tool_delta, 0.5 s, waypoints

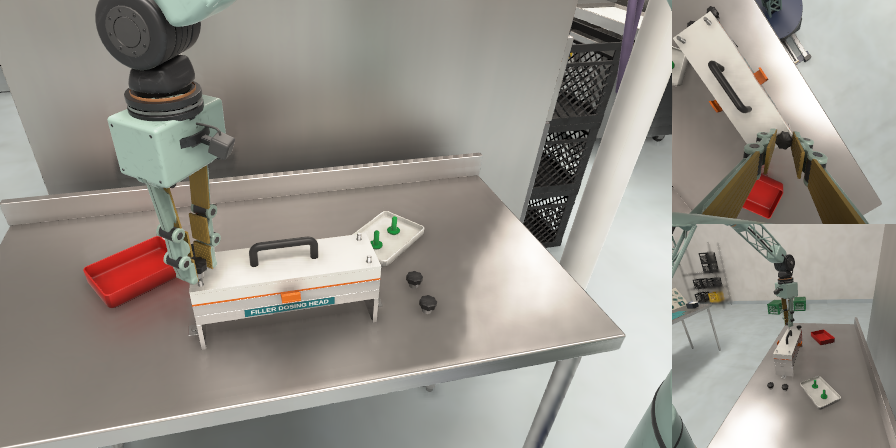R -206 475 585, 0 100 0, -48 0 -88, 30. Base. Camera 1505, 1 57 82, 100 -1 0

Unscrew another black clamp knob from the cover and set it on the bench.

R463544509500500571470 B499500500
